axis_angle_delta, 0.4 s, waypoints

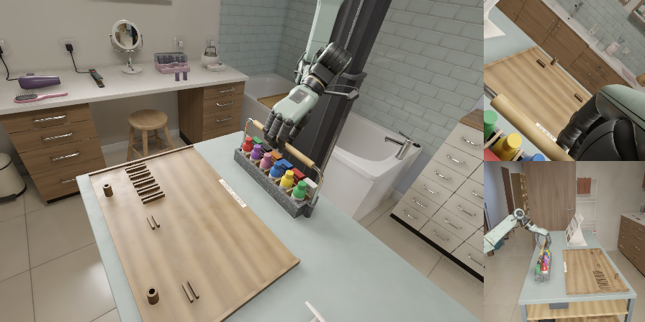R 462 220 156, 6 -6 -100, 100 0 6, 12, tips 19 38 148, 27 69 150, 5 69 150, -16 70 146. Base. Camera 966 550 527, -57 -55 -61, -75 65 12

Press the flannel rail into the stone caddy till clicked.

position: 0.0 0.0 0.0; gripper: 2.8; thumb: 0.0 -0.6 0.0; index: 0.0 1.0 0.0; middle: 0.0 1.0 0.0; ring: 0.0 1.0 0.0
base: 0.0 0.0 0.0
